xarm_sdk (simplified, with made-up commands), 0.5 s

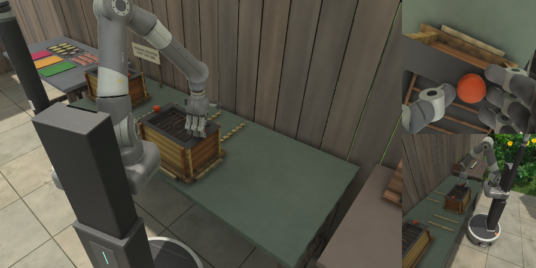R 436 -127 238, 0 0 -100, -100 -4 0, 38, tips 0 -29 175, 30 28 178, 0 32 179, -30 24 177. Base. Camera -546 -602 1016, 72 35 -59, 40 -91 -4
arm.set_servo_cartesian([435.8, -126.9, 238.0, 179.8, -0.2, -87.8])
arm.set_gripper_position(210)
arm.move_thumb(0.0, -29.4, 175.4)
arm.move_index(30.3, 27.7, 178.1)
arm.move_middle(0.0, 31.5, 178.8)
arm.move_ring(-30.3, 24.3, 177.0)
base.move(0.0, 0.0, 0.0)

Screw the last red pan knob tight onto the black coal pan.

arm.set_servo_cartesian([424.7, -130.9, 238.6, 180.1, 0.0, -25.3])
arm.set_gripper_position(211)
arm.move_thumb(0.0, -31.2, 175.3)
arm.move_index(30.3, 29.2, 178.1)
arm.move_middle(0.0, 29.7, 177.7)
arm.move_ring(-30.3, 28.9, 178.2)
